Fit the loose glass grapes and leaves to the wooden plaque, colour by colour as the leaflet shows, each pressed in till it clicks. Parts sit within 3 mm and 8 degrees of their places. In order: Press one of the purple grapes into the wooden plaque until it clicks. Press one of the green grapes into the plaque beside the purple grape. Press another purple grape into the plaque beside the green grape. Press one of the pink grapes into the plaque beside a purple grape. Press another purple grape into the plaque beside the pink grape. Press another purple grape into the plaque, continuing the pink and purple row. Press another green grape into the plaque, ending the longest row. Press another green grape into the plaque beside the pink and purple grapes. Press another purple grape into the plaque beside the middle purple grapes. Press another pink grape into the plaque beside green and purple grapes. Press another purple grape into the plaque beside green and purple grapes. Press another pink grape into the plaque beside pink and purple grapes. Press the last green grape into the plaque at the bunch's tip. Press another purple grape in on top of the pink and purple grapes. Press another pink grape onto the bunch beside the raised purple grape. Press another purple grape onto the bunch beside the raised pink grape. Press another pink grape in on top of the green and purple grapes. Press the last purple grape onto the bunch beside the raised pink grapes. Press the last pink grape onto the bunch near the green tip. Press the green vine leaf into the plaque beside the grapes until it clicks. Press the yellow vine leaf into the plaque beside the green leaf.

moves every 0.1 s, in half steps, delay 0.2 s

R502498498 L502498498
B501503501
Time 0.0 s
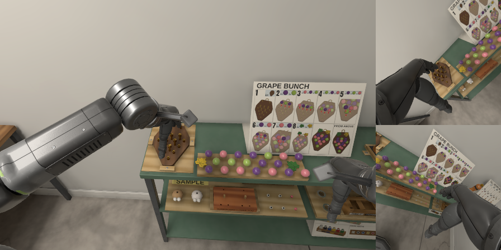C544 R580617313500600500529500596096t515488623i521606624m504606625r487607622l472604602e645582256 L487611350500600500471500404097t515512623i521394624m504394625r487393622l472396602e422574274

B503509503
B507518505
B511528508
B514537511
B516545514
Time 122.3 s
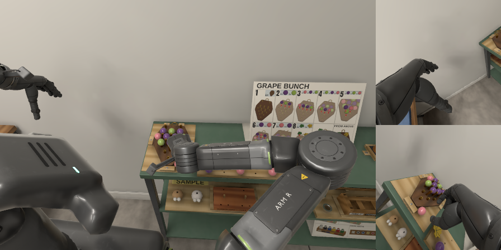C544 R490657370507596527460478589022t515521624i515572625m506543574r490540566l479539559e570593317 L382611389500600500489500401097t515512623i521394624m504394625r487393622l472396602e332574303

R499532493518466490500
R500530494518466490500e518532481
R502526499518468493500e517524483 Le498504501
R501522502518470493500
R504518505515472493500
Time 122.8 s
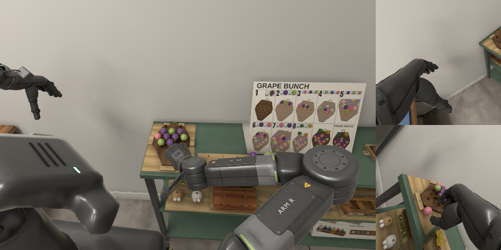C544 R488665368505590543434470569022t515521624i515572625m506543574r490540566l479539559e575601314 L382611389500600500489500401097t515512623i521394624m504394625r487393622l472396602e332574303

R503516503513474494500
R503510503512478495500
R501508502512480495500
R501504502507488496500
hold
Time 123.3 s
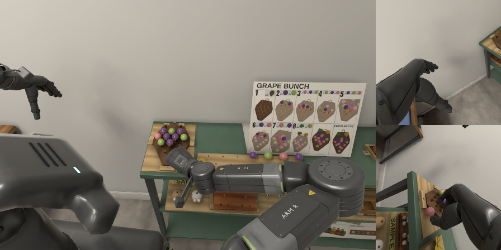C544 R488669370499584554419467549022t515521624i515572625m506543574r490540566l479539559e578606310 L382610389500600500489500401097t515512623i521394624m504394625r487393622l472396602e332574303

hold
hold
R499514508
R499528517
R500536521
R501530520
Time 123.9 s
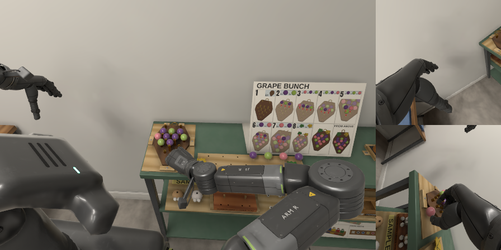C544 R488671371498583556417467546022t515521624i515572625m506543574r490540566l479539559e579607309 L382610389500600500489500401097t515512623i521394624m504394625r487393622l472396602e332574303

R502518511
hold
hold
Rt501504500i500498500
R500500500t501506500i500493500
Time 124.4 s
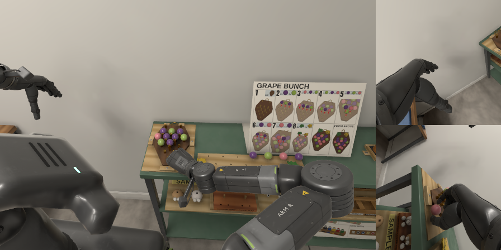C544 R488676374498583556417467546021t514521624i515572625m506543574r490540566l479539559e578612312 L382610389500600500489500401097t515512623i521394624m504394625r487393622l472396602e332574303

Ri500489500
Rt500505500i500493500
Rt500501500i500499500
Rt501507498i501496498m500500498r500500498l500500499
Rt501506498m500500497r500500497l500500497
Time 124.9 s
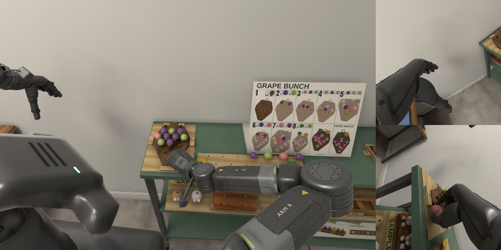C544 R488676374498583556417467546014t515526625i515567626m506543574r490540566l479539559e577612312 L382610389500600500489500401097t515512623i521394624m504394625r487393622l472396602e332574303

Rt501508499i501493499m500500497
Rt500507499m500500497r500500497
Rm500500497r500500497l500500498
Rm500500497l500501498
hold
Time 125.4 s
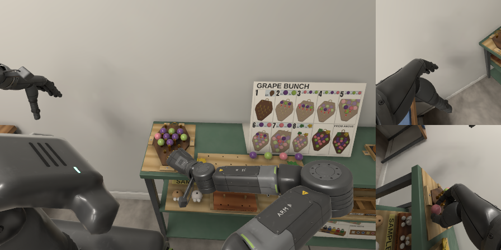C544 R488676374498583556417467546013t515527624i515567626m506543570r490540562l479539556e577612312 L382610389500600500489500401097t515512623i521394624m504394625r487393622l472396602e332574303

R502496499m500500497r500501498l500501498
R502492499
R503486500
R504480502
R510476502
R513474502
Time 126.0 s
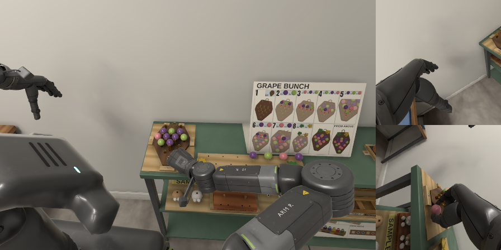C544 R488675374498583556417467546013t515527624i515567626m507544566r490541559l478541553e578611312 L382611389500600500489500401097t515512623i521394624m504394625r487393622l472396602e332574303

R520470504498502504500e506472482
R524466506492506509500e509468477
R528464508488510513500
R528462510485514516500
R530462511483516517500
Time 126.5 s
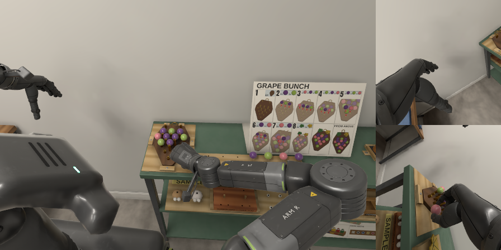C544 R492669376497584554419466548013t515527624i515567626m507544566r490541559l478541553e579605308 L382610389500600500489500401097t515512623i521394624m504394625r487393622l472396602e332574303

R528462510482516519500e512482471
R525464513481518521500
R520464520480520523500
R512470529478520524500e496484501
R500474537477520525500
